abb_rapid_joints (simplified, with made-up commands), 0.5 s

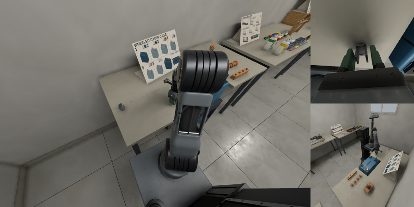R joints 33 14 122 0 43 -53, 371 -203 39, 1 0 -100, 34 -94 0, 41. Torso joints 389. Base. Head -27 52. Camera 7 132 609, 55 -28 -79, -46 -89 0
MoveAbsJ [33.2,14.5,122.2,0.4,43.0,-53.3], v10, fine, tool0;
g_MoveTo 41.2;
Set_torso [388.7];
Set_base [0.0,0.0,0.0];
Set_head [-27.5,52.0];

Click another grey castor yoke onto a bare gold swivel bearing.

MoveAbsJ [33.2,15.0,122.5,0.4,42.3,-53.3], v10, fine, tool0;
g_MoveTo 0.0;
Set_head [-27.4,52.0];
